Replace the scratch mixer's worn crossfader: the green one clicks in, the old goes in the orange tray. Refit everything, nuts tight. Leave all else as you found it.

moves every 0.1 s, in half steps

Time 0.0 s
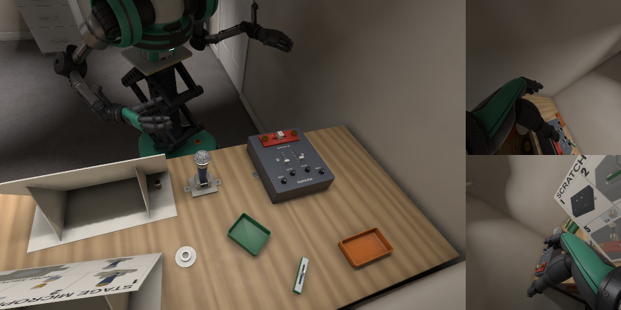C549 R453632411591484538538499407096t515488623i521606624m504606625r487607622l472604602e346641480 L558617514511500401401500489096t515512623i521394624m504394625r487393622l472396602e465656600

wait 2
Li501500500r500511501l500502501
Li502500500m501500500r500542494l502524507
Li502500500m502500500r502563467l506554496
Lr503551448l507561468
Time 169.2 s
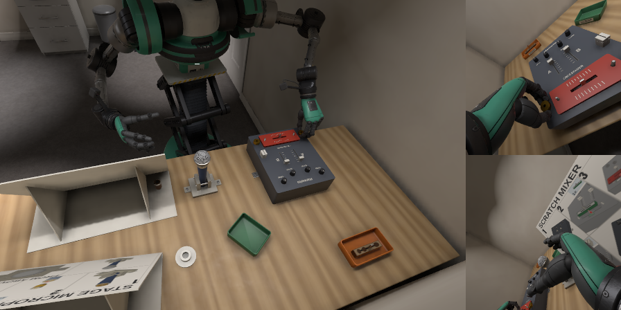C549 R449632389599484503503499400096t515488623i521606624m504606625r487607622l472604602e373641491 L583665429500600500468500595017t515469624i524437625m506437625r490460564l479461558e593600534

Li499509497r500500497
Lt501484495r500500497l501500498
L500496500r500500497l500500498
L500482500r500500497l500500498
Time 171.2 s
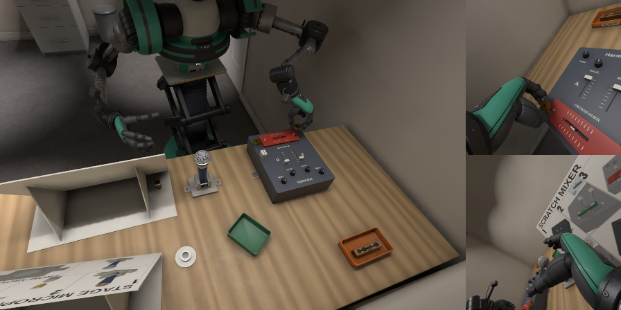C549 R449632389599484503503499400096t515488623i521606624m504606625r487607622l472604602e373641491 L575654426500600500401500513017t515469624i524437625m506437625r490458556l478458551e590601504

L496524501
L497526503
L500518500
L500514500
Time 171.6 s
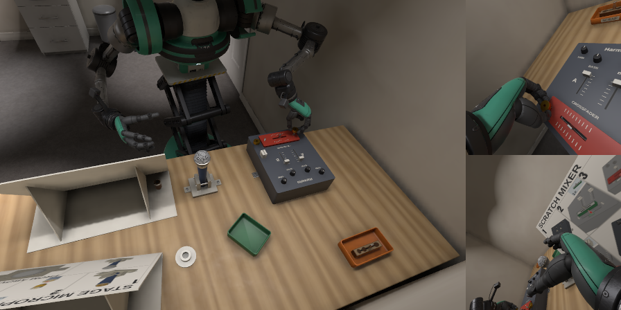C549 R449632389599484503503499400096t515488623i521606624m504606625r487607622l472604602e373641491 L574659426500600501401500513017t515469624i524437625m506437625r490458556l478458551e590603504

L500510500
L500506500
hold
hold
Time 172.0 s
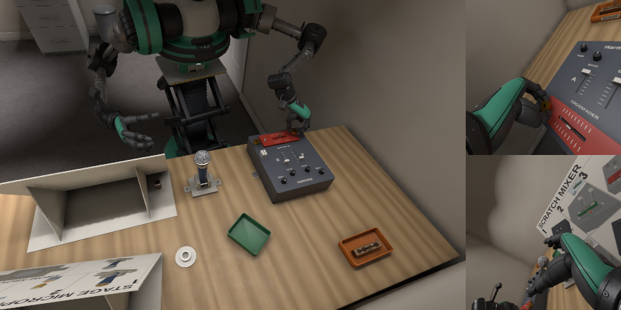C549 R449632389599484503503499400096t515488623i521606624m504606625r487607622l472604602e373641491 L574660426500600501401500513017t515469624i524437625m506437625r490458556l478458551e589604504

hold
L500504500
L500510500498504500500
L500508502498522500500
L500502502500546500500
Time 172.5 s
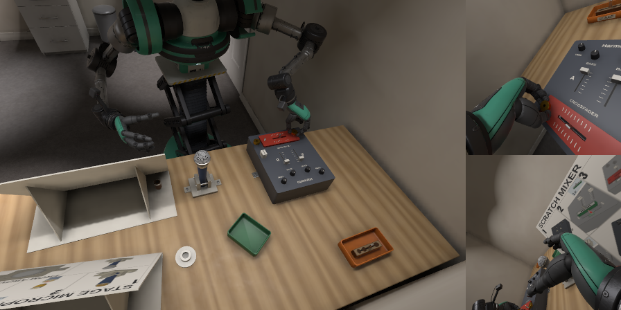C549 R449632389599484503503499400096t515488623i521606624m504606625r487607622l472604602e373641491 L574662426500600500402500519017t515469624i524437625m506437625r490458556l478458551e590604506

L500498502500576498500e518480566
L502498501500600498500
L502498501500612498500
L502498501500612500500
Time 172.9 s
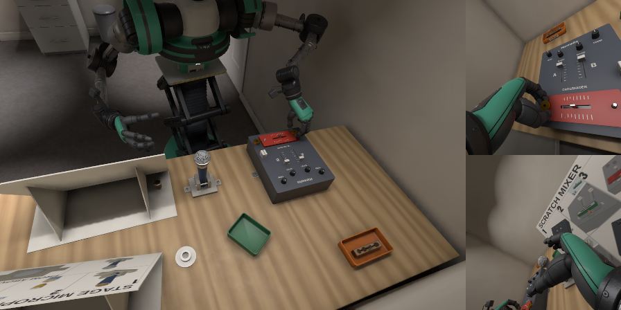C549 R449632389599484503503499400096t515488623i521606624m504606625r487607622l472604602e373641491 L574662426500600501435500576017t516469624i524437625m506438625r490458556l478458551e593600522

L502498501500602500500e502476561
L502498501498592500500
L502498501498584500500i498510497r500499500
L502498501498580500500
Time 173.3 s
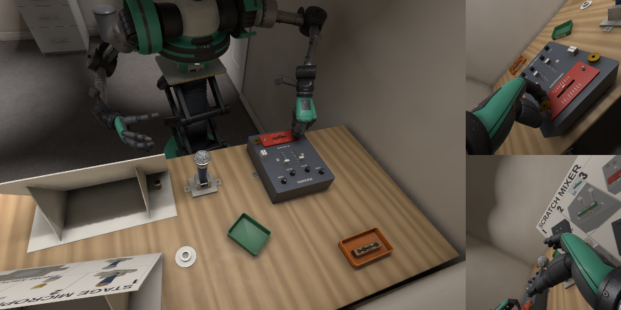C549 R449632389599484503503499400096t515488623i521606624m504606625r487607622l472604602e373641491 L575662426501600501500499600017t516469624i524437625m506437625r490458556l478458551e594597531

L504498501500578500500
L504498501500580500500
L504498501500586500500e500504459
L504498501500592502500
